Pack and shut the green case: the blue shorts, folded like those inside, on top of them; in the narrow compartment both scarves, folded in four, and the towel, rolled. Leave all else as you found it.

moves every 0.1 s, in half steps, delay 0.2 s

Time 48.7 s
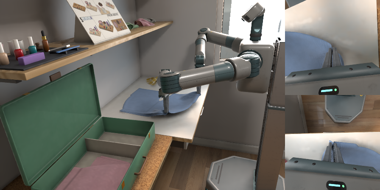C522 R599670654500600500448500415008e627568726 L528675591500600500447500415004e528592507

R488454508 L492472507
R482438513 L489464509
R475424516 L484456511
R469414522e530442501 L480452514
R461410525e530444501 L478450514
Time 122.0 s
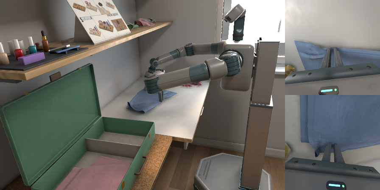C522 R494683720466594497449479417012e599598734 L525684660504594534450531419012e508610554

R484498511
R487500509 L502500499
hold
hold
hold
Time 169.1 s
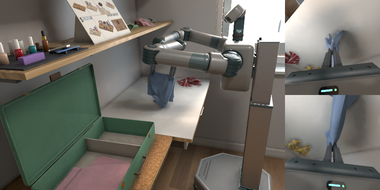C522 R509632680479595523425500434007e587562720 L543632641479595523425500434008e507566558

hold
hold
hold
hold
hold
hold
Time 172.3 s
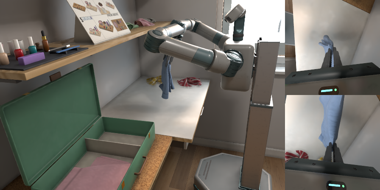C522 R536602673469594512405468505007e607548732 L534602623469594512405469505008e512546542

R528458484495534515500 L467458499496534517500
R528460484495532515500e512464490 L467460499496532517500
R527464485496530514500e511464488 L466462500495530515500
R524466485496528514500 L470468502496528514500
R519474489496522511500 L477474501496522511500
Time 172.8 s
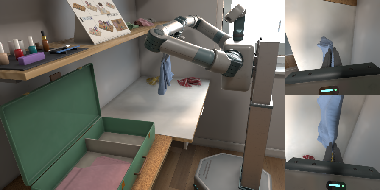C522 R542594670462591516413459527007e610541731 L527594622463591517413459526008e513544538

R515480490497518508500 L483480502498518510500
R510488494
hold
hold
hold
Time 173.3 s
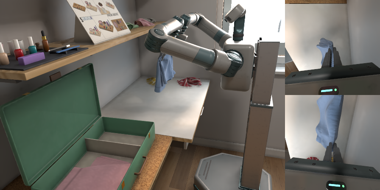C522 R544590668459589520420455539007e612536729 L523590623459589520420455538008e513544535

hold
hold
hold
hold
L504496499
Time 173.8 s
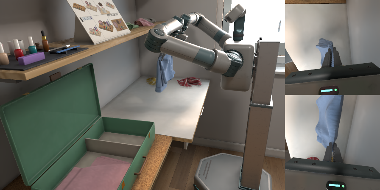C522 R545590668459589520420455539007e612536729 L523590623459589520420454539008e513544535

hold
hold
B500501500
B499505500
B499511501
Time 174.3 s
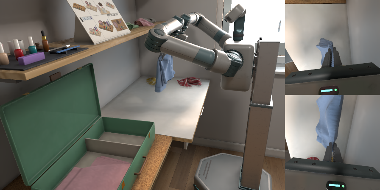C522 R545590668459589520420455539007e612536729 L523590623459589520420454539008e513543535

B498517502
B497523502
B497529502
B496534503
B496539503
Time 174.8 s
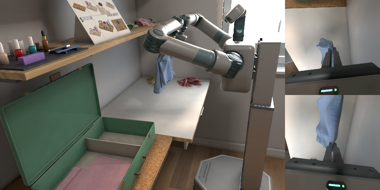C522 R542590660459589519419455539007e609536723 L520590615459589520420455538008e511543528

B495543504
B495548504
B494552505
B493557504
B493561505
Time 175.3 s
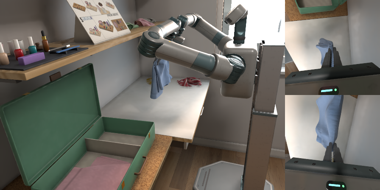C522 R533590637459589519419455538007e600536702 L512590592459589519419454537008e505543506

L502498496 B492564505
B492567506
B492569506
B492571506
B491573506
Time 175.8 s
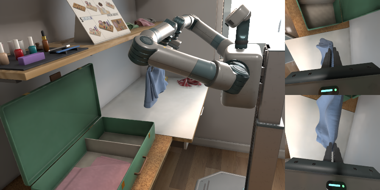C522 R521590603459589518418455536007e587536670 L501590557459589519418454536008e496543472

B491574507
B491575507
B491575506
B491575506
B491574506
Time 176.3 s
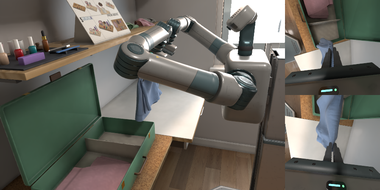C522 R508590562458589517417455534007e572536631 L489590515458589518418454534008e486543431

B491573506
B492572506
B492570506
B492567506
B492564506
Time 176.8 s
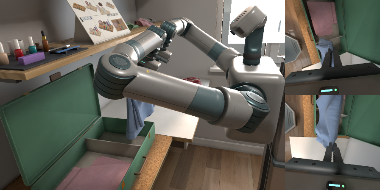C522 R496590521458589516417455532007e559536591 L478590474458589517417454532008e476543390

B493561505
B494558505
B494554505
B494550504
B495545503
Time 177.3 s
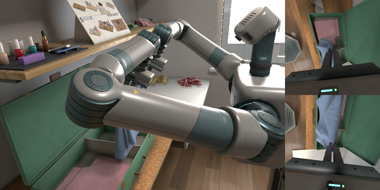C522 R486590487458589516416455530007e548536557 L469590439457589516416454530008e469543354

B495540503
B496534503
B496529503
B497524502
B498519502
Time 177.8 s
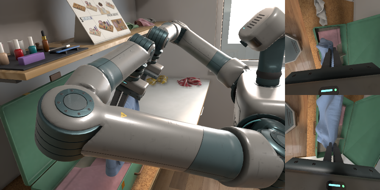C522 R480590464458589515416455529007e540536534 L464590416457589516416454529008e465543330

B499513501
B499506501
hold
hold
hold
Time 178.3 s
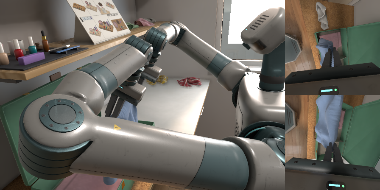C522 R478590456458589515416455529007e538536525 L462590408457589516416455529008e463543320

hold
hold
hold
hold
hold
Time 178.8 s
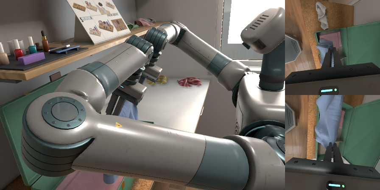C522 R478590456457589515416455529007e538536525 L462590409457589515416454529008e463543320

hold
R503498500
hold
hold
hold
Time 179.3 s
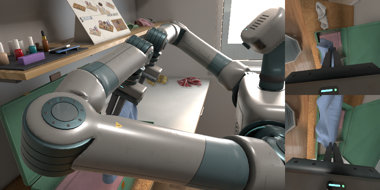C522 R478590456457589515416455529007e538536525 L462590409457589515416454529008e463543320

hold
hold
hold
hold
hold
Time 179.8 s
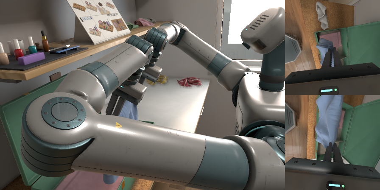C522 R478590456457589515416455529007e538536525 L462590409457589515416454529008e463543320

hold
hold
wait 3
R493498498501500502500 L492498499
R480498498 L480498498500500503500
R463498500502500506500 L462500498501500504500
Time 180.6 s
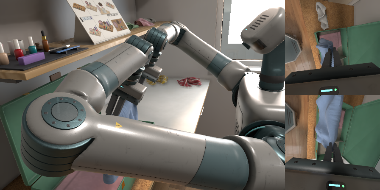C522 R478590456457589515416455529007e538536525 L462590409457589515416454529008e463543320

R446498502502500509500 L445500500502500509500
R432500503503500510500 L430502502503500510500
R420502505502500511500 L419504504503500513500
R414506508503500513500 L413506506503500513500
R413508509503500513500 L411508507503500513500
